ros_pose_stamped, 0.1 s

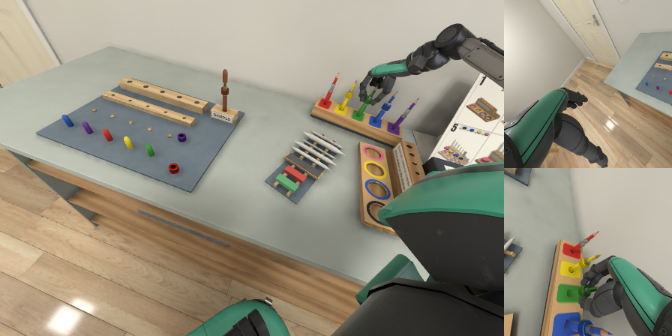R 441 -710 913, 0 -13 -99, 100 8 -1, 17, tips 14 31 124, 24 63 126, 6 62 125, -10 40 66, -22 39 60. L 484 287 1290, 0 0 -100, -95 -30 0, 96, tips 15 12 123, 21 -106 124, 4 -106 125, -13 -107 122, -28 -104 102. Base. Head -32 39. Camera 164 -46 1211, 50 -42 -76, -52 -84 12
right_pose: {position: {x: 0.4413, y: -0.7098, z: 0.9132}, orientation: {x: 0.677, y: 0.733, z: -0.048, w: 0.042}}
right_gripper: {position: 0.0165}
right_thumb: {thumb_x: 0.0143, thumb_y: 0.0308, thumb_z: 0.1242}
right_index: {index_x: 0.0240, index_y: 0.0625, index_z: 0.1257}
right_middle: {middle_x: 0.0061, middle_y: 0.0620, middle_z: 0.1255}
right_ring: {ring_x: -0.0099, ring_y: 0.0401, ring_z: 0.0657}
right_little: {little_x: -0.0215, little_y: 0.0388, little_z: 0.0596}
left_pose: {position: {x: 0.4840, y: 0.2874, z: 1.2898}, orientation: {x: -0.806, y: 0.592, z: 0.000, w: 0.001}}
left_gripper: {position: 0.0960}
left_thumb: {thumb_x: 0.0151, thumb_y: 0.0120, thumb_z: 0.1231}
left_index: {index_x: 0.0211, index_y: -0.1057, index_z: 0.1242}
left_middle: {middle_x: 0.0040, middle_y: -0.1062, middle_z: 0.1253}
left_ring: {ring_x: -0.0125, ring_y: -0.1069, ring_z: 0.1215}
left_little: {little_x: -0.0281, little_y: -0.1044, little_z: 0.1022}
base: {forward: 0.0000, left: 0.0000, turn_left: 0.000}
head: {pan: -0.566, tilt: 0.683}

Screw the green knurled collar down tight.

right_pose: {position: {x: 0.4434, y: -0.7089, z: 0.9132}, orientation: {x: 0.813, y: 0.579, z: -0.056, w: 0.033}}
right_gripper: {position: 0.0006}
right_thumb: {thumb_x: 0.0168, thumb_y: 0.0437, thumb_z: 0.1213}
right_index: {index_x: 0.0232, index_y: 0.0564, index_z: 0.1238}
right_middle: {middle_x: 0.0061, middle_y: 0.0570, middle_z: 0.1235}
right_ring: {ring_x: -0.0099, ring_y: 0.0401, ring_z: 0.0631}
right_little: {little_x: -0.0206, little_y: 0.0398, little_z: 0.0576}
left_pose: {position: {x: 0.4846, y: 0.2874, z: 1.2895}, orientation: {x: -0.806, y: 0.592, z: 0.000, w: 0.001}}
head: {pan: -0.566, tilt: 0.681}
